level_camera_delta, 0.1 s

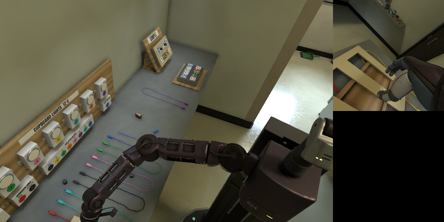R -197 939 217, 0 100 0, -28 0 -96, 46, tips 13 10 104, 20 68 106, 5 69 105, -8 34 55, -18 32 50. Base. Camera 1026, 7 70 71, 99 -10 0

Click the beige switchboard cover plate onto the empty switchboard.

R502521498500496500501t500500500i500500500m500500500r500500499l500500500
